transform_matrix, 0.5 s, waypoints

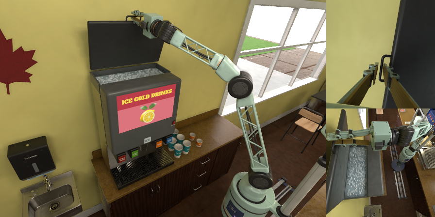R 483 -918 2193, 8 -99 12, 0 -13 -99, 20. Base. Camera 1047 259 2335, -49 -68 -54, -84 54 7
matrix: -0.996 0.001 0.084 0.483 -0.084 -0.125 -0.989 -0.918 0.009 -0.992 0.125 2.193; gripper: 0.020
base: 0.000 0.000 0.000

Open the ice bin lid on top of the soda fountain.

matrix: -0.996 0.000 0.084 0.481 -0.083 -0.128 -0.988 -0.879 0.011 -0.992 0.128 2.187
